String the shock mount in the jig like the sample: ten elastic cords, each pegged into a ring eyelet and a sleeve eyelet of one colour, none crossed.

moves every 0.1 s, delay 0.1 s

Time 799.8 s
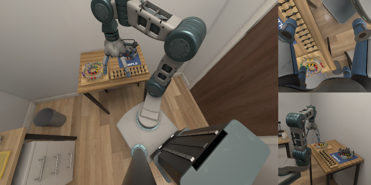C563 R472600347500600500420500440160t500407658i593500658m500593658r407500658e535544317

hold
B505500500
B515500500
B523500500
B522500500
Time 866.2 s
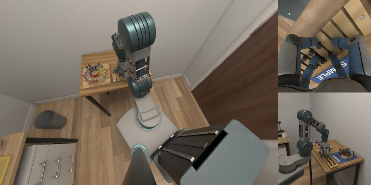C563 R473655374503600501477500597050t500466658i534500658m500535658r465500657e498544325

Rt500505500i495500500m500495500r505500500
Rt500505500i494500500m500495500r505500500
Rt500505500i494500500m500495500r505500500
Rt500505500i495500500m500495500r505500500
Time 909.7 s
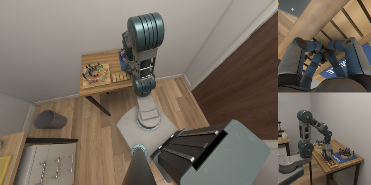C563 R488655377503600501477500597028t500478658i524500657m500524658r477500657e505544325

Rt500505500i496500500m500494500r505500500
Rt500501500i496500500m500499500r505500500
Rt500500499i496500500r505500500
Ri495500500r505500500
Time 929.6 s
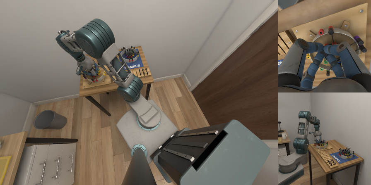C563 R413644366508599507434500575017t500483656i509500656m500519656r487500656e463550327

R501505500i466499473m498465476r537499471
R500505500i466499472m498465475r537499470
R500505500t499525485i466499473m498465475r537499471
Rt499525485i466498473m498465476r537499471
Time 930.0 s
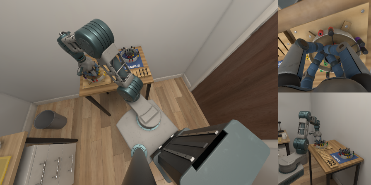C563 R412645366508599507434500575017t500483656i509500656m500519656r487500656e463550327

Rt499525485i466498473m498465476r537498471
Rt499525485i466498473m498465476r537498471
Rt499525485i466498473m498465475r537498470
Rt499526483i464498470m498463473r539498467
R500504501t499527482i463498469m498462472r540498466
R500506501t499528482i463498468m498461471r541498465
R501508501t499527482i463498468m498461471r541498465
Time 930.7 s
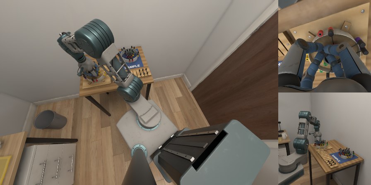C563 R412646366508599507434500575017t500483656i509500656m500519656r487500656e462550328

R501509500t499527482i463498468m497462471r541498465
R501511500t499527482i463498469m497462472r541498465
R501512501t499527482i463498469m497462472r541498465
Rt500528482i462500466m500461470r540500467
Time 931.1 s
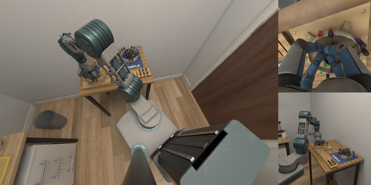C563 R412647366507599507434499575017t500483656i509500656m500518656r487500656e462550328

hold
hold
R501505501t500526484i464500470m500463474r538500470
R501501501t500521488i471500478m500470481r531500478
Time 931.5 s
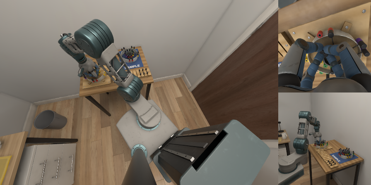C563 R412647366507599507434499575017t500483656i508500656m500518656r487500656e462551328

R500500500t500515492i478500485m500478487r524500485
Rt500511495i485500490m500484492r517500490
Rt500508497i488500494m500488495r514500493
Rt500507498i491500495m500490496r511500495
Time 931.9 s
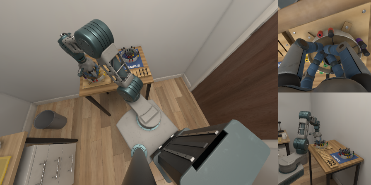C563 R413647366508599507434500575018t500482656i509500656m500519656r486500657e462550328

Rt500506498i492500496m500492497r509500496
R501500501t500505498i494500496m500494497r508500496
R501497500t500504498i495500497m500495498r507500497
R501494500r506500497
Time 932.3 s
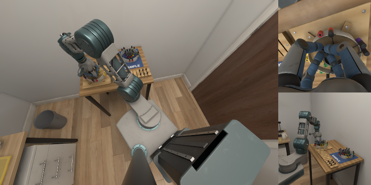C563 R413647366508599507434500575020t500481657i510500656m500520657r486500657e462550328

R501491500i495500498m500495498
R500489499t500504499i496500498
R500490499t500503499m500496498r505500498
R500494500
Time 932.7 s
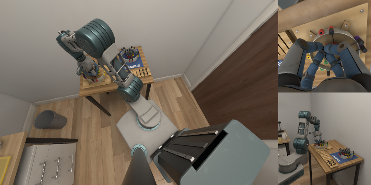C563 R413643366508599507434500575017t500481657i511500657m500517656r486500657e463550327

hold
R500499500
Ri496500498
hold
R500500498500502500500t500507497i490500495m500495498r511500495
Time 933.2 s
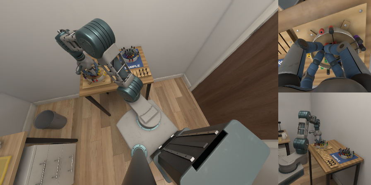C563 R413642366508599507434500575016t500481657i511500657m500516655r485500657e464549326

R502499494500508500500t500514493i481500489m500485492r520500488
R503499491500517500500t500519489i473500481m500478486r528500481
R502499491500528501500
R501500493500535501500i473500481m500485490
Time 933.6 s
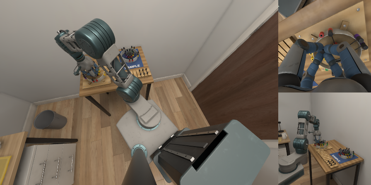C563 R413642363509599505449500586007t500483656i510500656m500509651r487500657e464549325

R502500494499538501500m500486491
R502501493499538502500
R502501493500538502500
R502502494500537501500
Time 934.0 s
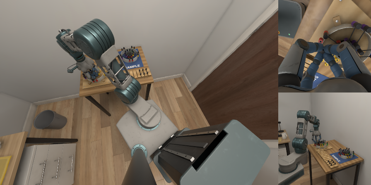C563 R414642360508600500503500600007t500483656i510500656m500508651r487500657e464548324

R502504494500533501500
R502504495500524501500
R501502497500512501500
hold
